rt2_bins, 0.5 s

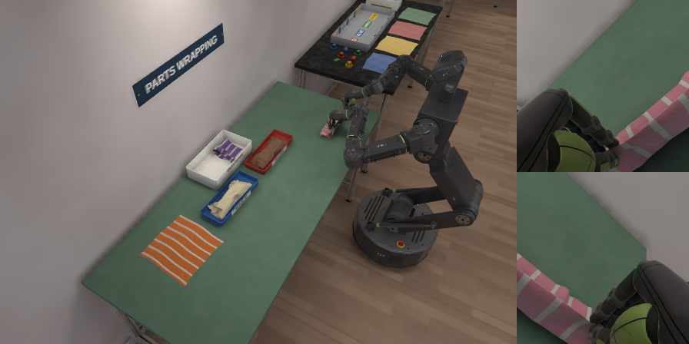R 504 -82 77, 20 0 -98, 97 11 20, 0, tips 15 36 124, 19 49 125, 4 46 125, -13 47 122, -27 48 110. L 498 110 78, 20 1 -98, -97 12 -19, 0, tips 16 -36 126, 23 -50 125, 4 -51 126, -13 -47 122, -28 -49 109. Base. Camera -4 1684 1407, 37 -58 -73, -85 -53 -1

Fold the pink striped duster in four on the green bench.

0 107 128 105 129 122 128 254 128 128 128 128 128 128 128 128 128 128 128 128 128 128 128 106 128 106 128 120 128 255 128 128 128 128 128 128 128 128 128 128 128 128 128 128 128 128 128 128
